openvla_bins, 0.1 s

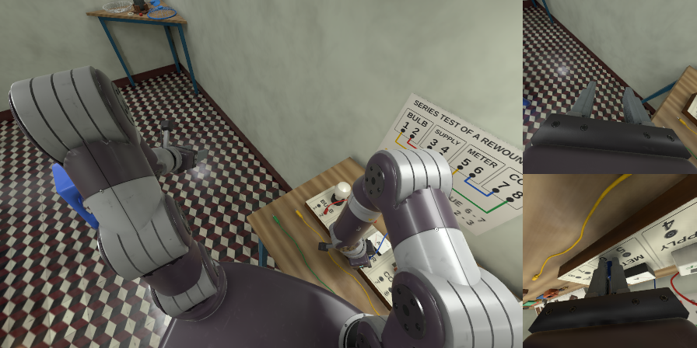R 328 272 702, 54 52 66, -1 -78 62, 11. L -214 -72 716, 25 -24 94, 95 25 -19, 50. Base. Camera 775, 0 -61 -80

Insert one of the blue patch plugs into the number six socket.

126 126 125 128 128 128 59 128 128 128 128 128 128 135 128 128 128
